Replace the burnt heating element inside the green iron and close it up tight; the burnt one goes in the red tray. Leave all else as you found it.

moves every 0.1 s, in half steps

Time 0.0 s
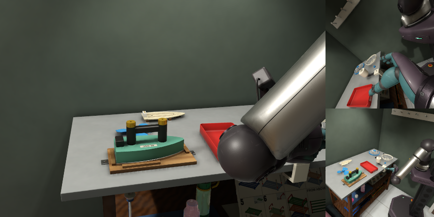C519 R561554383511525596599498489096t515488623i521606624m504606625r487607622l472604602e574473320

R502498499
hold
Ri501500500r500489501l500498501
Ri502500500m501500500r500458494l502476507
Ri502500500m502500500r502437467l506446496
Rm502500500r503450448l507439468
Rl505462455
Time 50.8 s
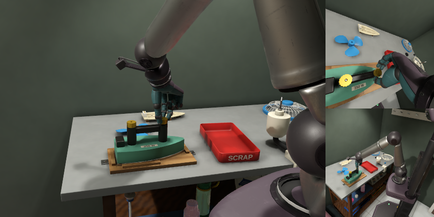C519 R499575447500600500550500587029t515525624i523569625m507569625r490540566l479539560e526469363

R501500497500638500500
R501502496498638501500
R501502496498636501500
R501502496498636501500
R499502496498636501500
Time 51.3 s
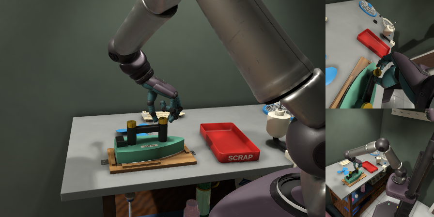C519 R500575447500600501600500509029t515525624i523569625m507569625r490540566l479539560e509482372

R501502497496622501500t500505500i500496500m500495500
R502502499496592501500
R502502499497560503500t500505500i500496500m500495500
R502500499t500502500i500496500m500495500
Rt501499500i500496500m500495500
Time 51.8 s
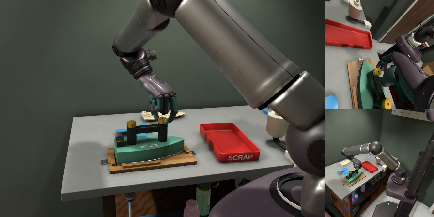C519 R499575447501600500587500451021t514529625i523565625m507564625r490540566l479539560e505491383

Rt501503499i500499500m500499499
Rt502510497i500498499m499497498r500500499l500500499
Rt502517495i499495498m499494497r500500497l501500497
R502500499500500500500t502518495i499493498m499492497
Rm500492497r500500497l501501497
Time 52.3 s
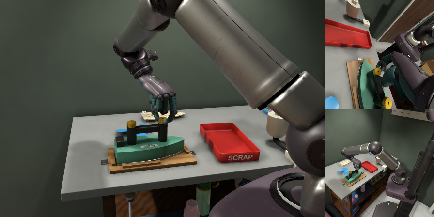C519 R499575447500600500586500448017t514531624i524564625m506562625r490540563l479539557e505491383

R504498499500494500500i499492498r500500497
R506500500500480500500r500500497l500500498
R506500500500452500500r500500497l500500498
R506500500502416499500
R506498500502384499500r500501497l500501498
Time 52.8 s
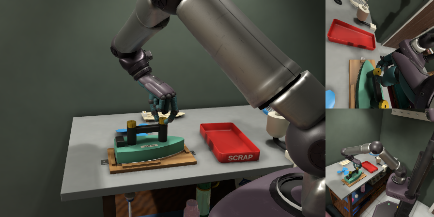C519 R499575447500600500595500468017t514531624i524564625m506562625r490540559l479540554e505488379

R504498501500364500500
R504498501500356500500e566426429
R503498501500354500500r499501499l500501498
R503498501502352499500
R501498502502352499500
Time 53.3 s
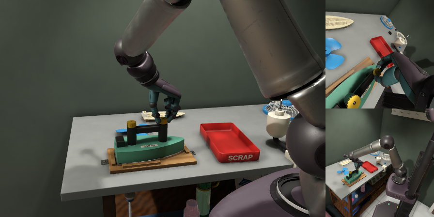C519 R500575447500600499579500562017t514530624i524563625m506561625r490541557l478542551e518474365

R501498502502352499500i499494498m500494498r500501499
R500498500500354500500
R500498500501368502500
R499498498501396502500
R499498498503422501500
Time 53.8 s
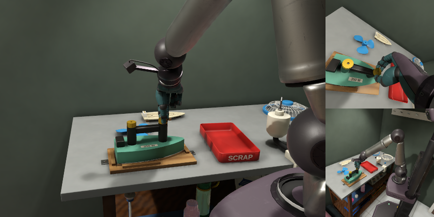C519 R500575447501600499495501600017t515531624i523564625m506561625r490542556l478542551e539465364

R499500498503438501500
R500500500501444502500
R500500500501448502500
R500500500501450502500e561498542
R499500498501450502500
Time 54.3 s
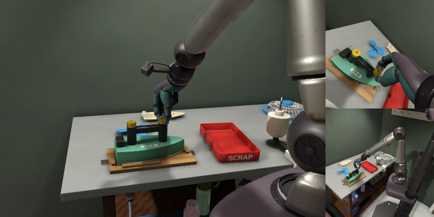C519 R500575447501600500455500589017t514531624i523564625m506562625r490542556l478542551e550463370

R499500498500452500500e567506548
R499498498498452501500
R499498498498452501500e570514551
R499498498499450503500
R499500496499438503500e578526564
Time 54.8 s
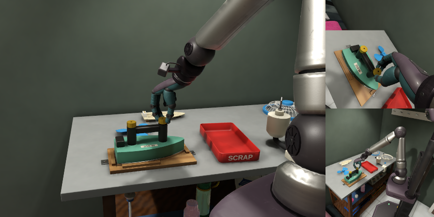C519 R500575447501600500428501569017t514531624i523564625m506562625r490542556l478542551e564465380

R499500496499420503500
R499498496499400503500
R499498496501382502500
R499498496501368502500
R499498496501358502500
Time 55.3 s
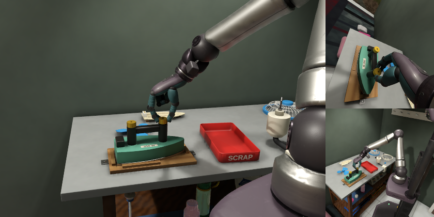C519 R500575448501600501400501508017t514531624i523564625m506562625r490542556l478542551e583477399

R501498496498354501500
R501498496498352501500
R503498495497352499500
R503500495499352498500
R503500495499352496500
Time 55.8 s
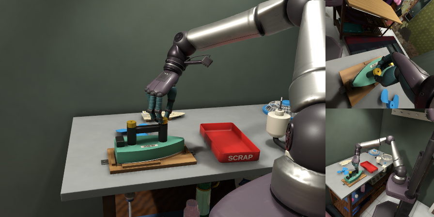C519 R499575448499600501441500419017t514531624i523564625m506562625r490542556l478542551e580498421

R503500495499352496500
R503498497499358496500
R503496497499386496500
R503492497501422496500
R503492497501458496500
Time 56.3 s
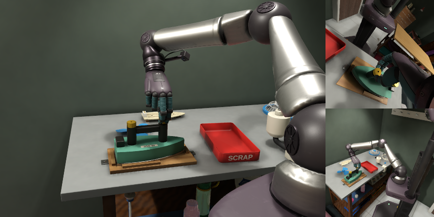C519 R499574447499600500526500403017t514531624i524564625m506562625r490542556l478542551e563506428

R504494499
hold
hold
hold
hold
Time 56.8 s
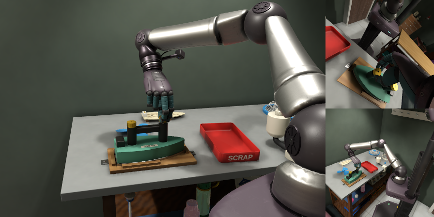C519 R499574447500600500533500406017t514531624i524564625m506562625r490542556l478542551e561506428

R503484497510506505500
R500470492521514514500
R486460483531528524500
R466464471534538534500
R437476459531544540500t501515495i499492497m500493496r500501500
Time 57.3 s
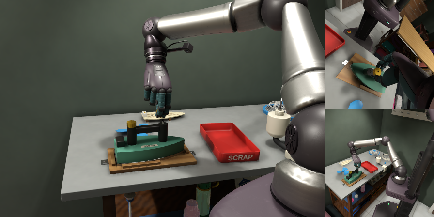C519 R496568445487598517517519403017t515531624i524564625m506562625r490542556l478542551e568498423

R412488448524546545500e546462467
R393496439511546541500
R382500436497546537500
R375500436484546530500
R373500435479546527500
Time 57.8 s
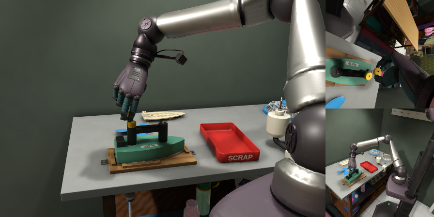C519 R473568434471592528480522405017t515531624i524564625m507562625r490543556l478542551e572493419

R375506436476544524500
R380518437475544520500
R395544445474544517500
R413572456474546510500
R439600473470548499500
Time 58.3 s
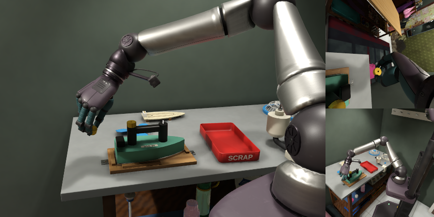C519 R451575423469593521450503414017t515531624i524564625m507562625r490543556l478542551e562497423

R462620485466548485500
R479624494464550473500
R489616499466548465500
R494592500470540463500
R496570501477530465500
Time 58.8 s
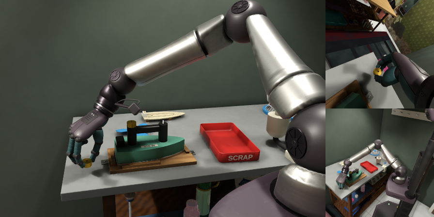C519 R448598422493600505424498435017t515531624i524564625m507562625r490543556l478542551e548506426

R498546501485518478500
R502532499t500512497i499494499m500495498
R502518499t500504499i500498499m500498499
R504510499t500499500i500501500m500501500
Rt500497500i500503500m500503500
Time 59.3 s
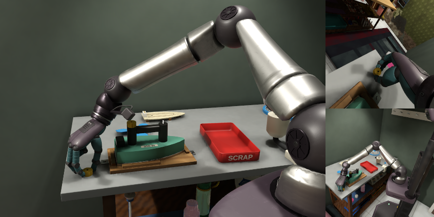C519 R448604422500600500421500439020t514529624i524565625m507563625r490543556l478542551e542509426

Rt500495500i500505500m500505500
Rt500492500i500508500m500508500r500499502l500498504
Rt501491500i500505500r500498506l500499503
Rt501492501i500501501r500499504l501498506
Rt501494501l500500503
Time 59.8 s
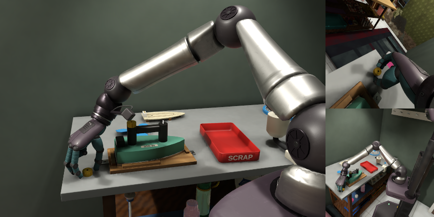C519 R448604421500600500421500439036t515521624i524572625m507571625r490541561l478540556e542509426

R503492501i499499501r500500502l500500503
R503480501m499500501l500500502
R503466501499510498500t500500499i499501500m499501501r500500502
R502452499497524499500t500502500r500500502
R502448499496550495500i500501500r500500502l501500501
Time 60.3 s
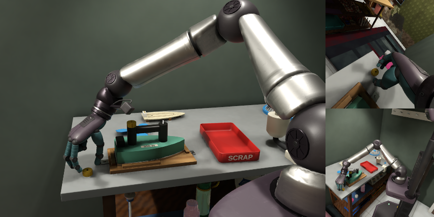C519 R448599422501600500416501445038t516520624i523572626m506572626r490541564l478540558e543505425

R503446501494582494500r500500502
R505446503493606490500
R508448504494620487500t499501500r500499501l500499501
R511450507496620487500r500499501
R511452509498612488500
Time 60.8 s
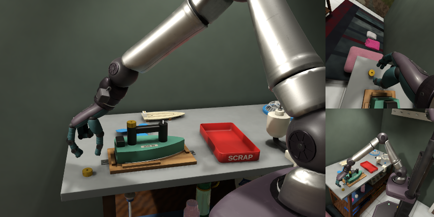C519 R449589422507599492402508516036t515521625i523572626m506572626r490540566l479539560e539483405

R512452511501604491500
R512454511504598492500e435448344
R514456510506596492500e440466355
R516460512508596491500e441482365
R521460514510602491500e438496368
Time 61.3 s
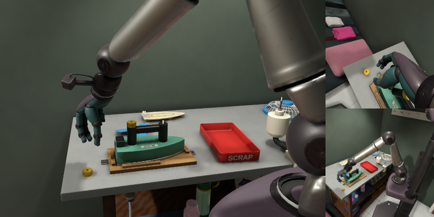C519 R452581424506599489435513575036t515521625i523572626m506572626r490540566l479539560e527472374

R524460516512608490500e435508380
R529460518514616491500e434522395
R532462521517622493500
R537466524517626493500
R539468524515626493500
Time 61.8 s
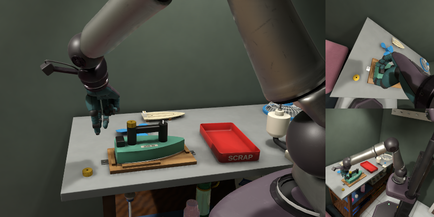C519 R457574429503600493512507599036t515521625i523572626m506572626r490540566l479539560e514475354

R541474525513626494500
R543478524511626495500
R545484524509626495500
R546488526507628496500
R546492526506628498500
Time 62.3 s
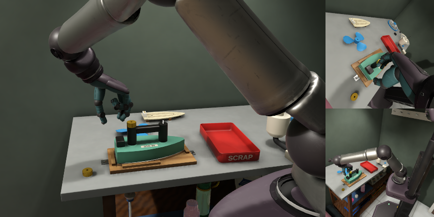C519 R465570434500600499585500553036t515521625i523572626m506572626r490540566l479539560e501487355

R546494527504628499500
R546496527501626497500
R546498527499622498500
R544500526497602499500
R539500524497576499500
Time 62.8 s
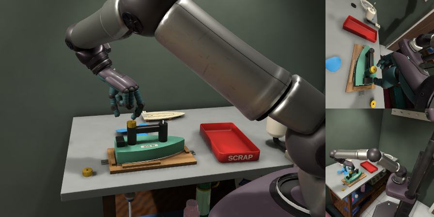C519 R474569440500600501596500473036t515521625i523572626m506572626r490540566l479539560e494498371

R528500514497546499500
hold
hold
hold
hold
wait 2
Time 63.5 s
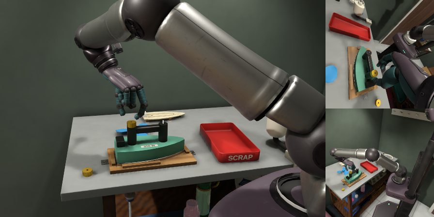C519 R476569442501600500591499459036t515521625i523572626m506572626r490540566l479539560e494500377

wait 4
R504498501
hold
hold
R506514498501500502500
R508528498t500506500i500494500m500494500
R507536496
R506534498501502502500t500506500i500493500m500494500
